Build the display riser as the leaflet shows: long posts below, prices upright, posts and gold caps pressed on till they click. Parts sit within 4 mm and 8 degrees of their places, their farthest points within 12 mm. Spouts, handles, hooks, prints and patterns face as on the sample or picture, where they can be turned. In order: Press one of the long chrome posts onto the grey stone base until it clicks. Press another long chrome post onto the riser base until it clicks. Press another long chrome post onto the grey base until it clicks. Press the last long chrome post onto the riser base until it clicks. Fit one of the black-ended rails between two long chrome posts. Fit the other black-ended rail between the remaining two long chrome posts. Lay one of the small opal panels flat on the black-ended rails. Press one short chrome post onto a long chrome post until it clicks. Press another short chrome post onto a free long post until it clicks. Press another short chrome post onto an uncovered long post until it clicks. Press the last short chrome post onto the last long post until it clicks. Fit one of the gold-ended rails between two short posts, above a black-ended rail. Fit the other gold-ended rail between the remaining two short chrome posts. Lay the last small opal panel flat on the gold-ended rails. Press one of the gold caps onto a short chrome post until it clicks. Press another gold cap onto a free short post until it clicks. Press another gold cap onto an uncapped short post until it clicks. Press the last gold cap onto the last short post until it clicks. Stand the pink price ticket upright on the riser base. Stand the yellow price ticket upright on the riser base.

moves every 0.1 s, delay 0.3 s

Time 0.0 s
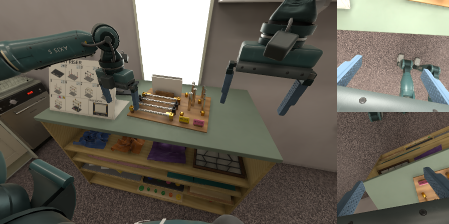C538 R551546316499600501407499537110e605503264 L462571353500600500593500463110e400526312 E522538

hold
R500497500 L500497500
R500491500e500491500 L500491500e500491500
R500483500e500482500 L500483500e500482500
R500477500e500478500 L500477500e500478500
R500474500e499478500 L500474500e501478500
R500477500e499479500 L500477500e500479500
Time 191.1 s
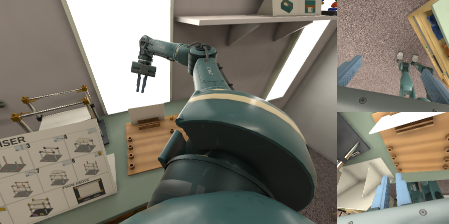C538 R471583394477586455590537523012e533536362 L380572197500600500543500590110e418527132 E436538

R516509511512479524500
R517510512514480524500
R518510513516480523500
R519511514518481522500
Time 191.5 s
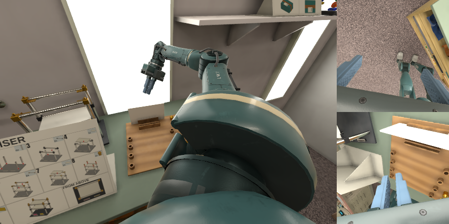C538 R477587398460581456558559556012e542540361 L380572197500600500543500590110e418527132 E436538

R520512515519482521500
R522513516521482520500
R524515516524483518500
R527518516525483516500
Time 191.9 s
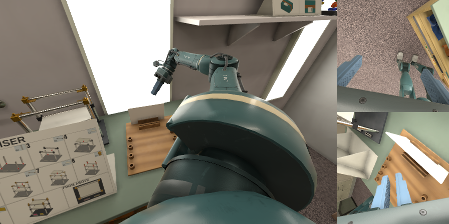C538 R486592405445575462518555582012e550542359 L380572197500600500543500590110e418527132 E436538

R528520516526484513500
R526526515524486510500
R523532512519489507500
R514536508513493504500
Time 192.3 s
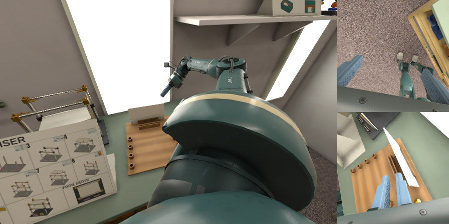C538 R497599412435571474485522596012e556543356 L380572197500600500543500590110e418527132 E436538

R507536505507496501500
R503527502503498500500
R501516500
R500507500
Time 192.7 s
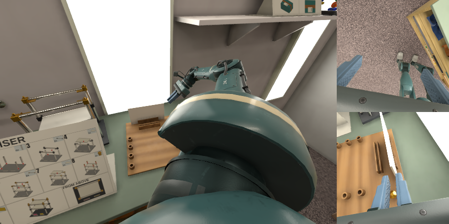C538 R504616416432571480472500596012e552546358 L380572197500600500543500590110e418527132 E436538

hold
hold
R500500500
hold
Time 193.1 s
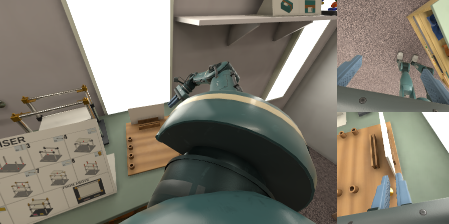C538 R504619416432571481472500596012e549548359 L380572197500600500543500590110e418527132 E436538

hold
R499500500
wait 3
R495504498
R489509496499500500500
R483515494
R481518494
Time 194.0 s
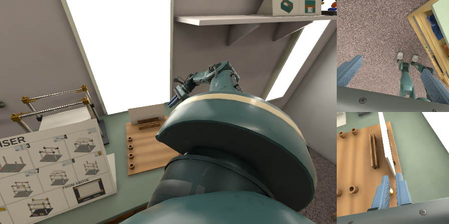C538 R503619415432571481473500596012e549548359 L380572197500600500543500590110e418527132 E436538

R484516495
R489511497500499500500
R495506499
hold
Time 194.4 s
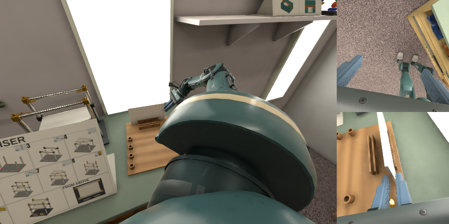C538 R495627413432570480472501596012e545550360 L380572197500600500543500590110e418527132 E436538

hold
R501499500500501500488
hold
R500500500500500500500
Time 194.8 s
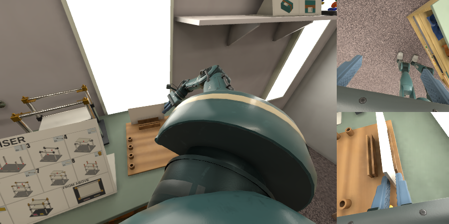C538 R494628413432570479472501596012e543551360 L380572197500600500543500590110e418527132 E436538

hold
hold
hold
R500496500
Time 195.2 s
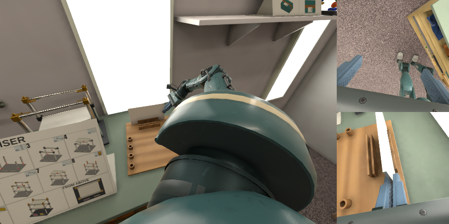C538 R494628413432570480472501596003e544551360 L380572197500600500543500590110e418527132 E436538

R500490500
R499481500
R499473499
R500466499
R500460500499500502500
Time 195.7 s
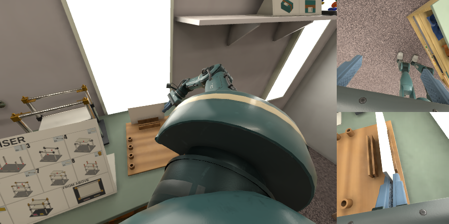C538 R494625413433571480472501596003e547548359 L380572197500600500543500590110e418527132 E436538

R500454500
R498451499500500501500
R493452498503499502500
R485456497506497505500e512502494 Le500500499
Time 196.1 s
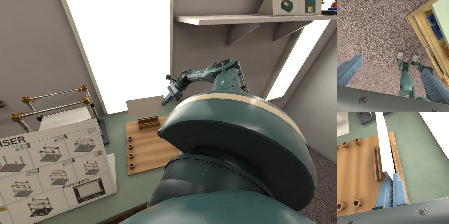C538 R494609413432571479472501596003e555544356 L380572197500600500543500590110e418527132 E436538

R470466493512494508500
R455475490518491511500
R447482488522490513500
R442484487523491515500
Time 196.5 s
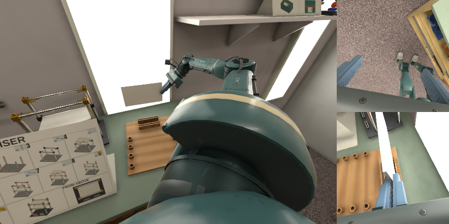C538 R490590412430569483469493595003e561544354 L380572197500600500543500590110e418527132 E436538

R441483485524492515500
R441482485524493514500
R442480484523495514500
R442479484523496514500
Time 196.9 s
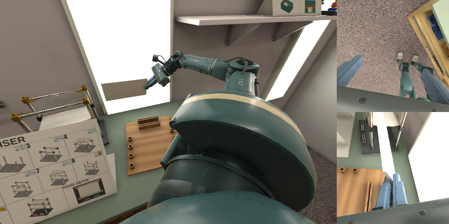C538 R466582406419559494462456581003e561544354 L380572197500600500543500590110e418527132 E436538

R444478484523497513500
R444477483523499513500
R445476483523501513500
R446475483523502512500
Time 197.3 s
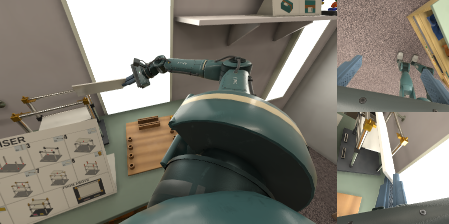C538 R441573399409541505469424557003e553542357 L380572197500600500543500590110e418527132 E436538

R447474484523504511500
R450476484522505511500
R459488487519505510500
R471507490514504507500
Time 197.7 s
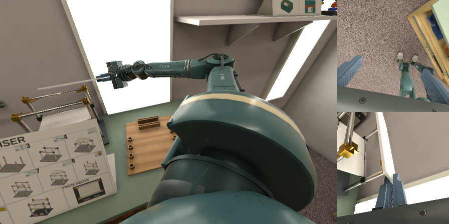C538 R417562392403519517486405527003e539539361 L380572197500600500543500590110e418527132 E436538

R484522495508503504500
R494531497
R499527499501500501500
R500517500
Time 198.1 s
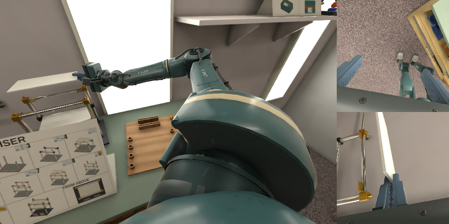C538 R401560386404501526499400502003e525539363 L380572197500600500543500590110e418527132 E436538

R500508500
hold
hold
R500502500500500499500
